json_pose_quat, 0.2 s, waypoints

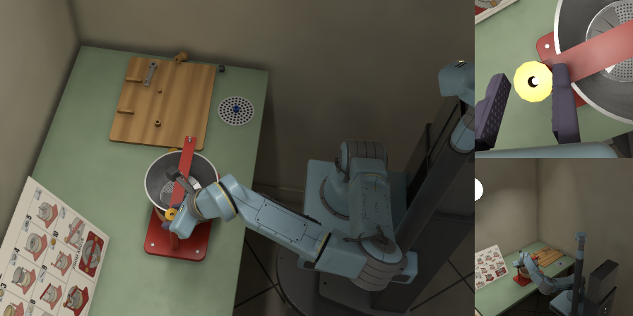R 501 260 195, 63 -17 -76, -26 -96 0, 40. Base. Camera 324 932 1473, 4 -55 -84, -99 -13 4
{"arm": {"position": [0.501, 0.260, 0.195], "rotation": [0.045, 0.929, -0.125, 0.344], "gripper": 0.040}, "base": [0.000, 0.000, 0.000]}

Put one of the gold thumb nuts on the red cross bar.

{"arm": {"position": [0.501, 0.261, 0.195], "rotation": [0.045, 0.930, -0.124, 0.344], "gripper": 0.043}}
